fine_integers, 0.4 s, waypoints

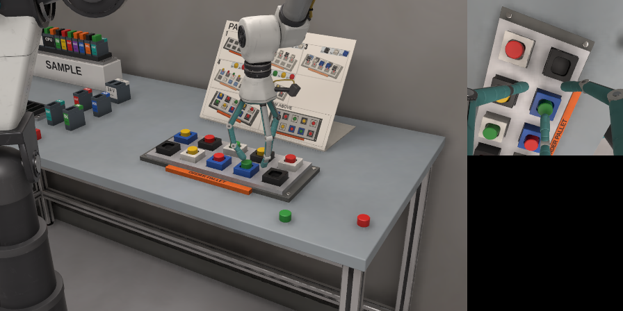R 277 -502 65, 0 0 -100, -67 75 0, 56, tips 0 -35 199, 30 17 200, -30 17 200. Base. Camera -913 -324 675, 89 -9 -45, -11 -99 -2
27736,-50156,6513,11199,-29303,44,5634,0,-3502,19935,2955,1691,19967,-3007,1719,19978,0,0,0

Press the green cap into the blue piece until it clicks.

27462,-50775,4853,11203,-29308,45,5696,0,-3522,19933,3022,1769,19967,-3048,1729,19986,-1,-16,-2
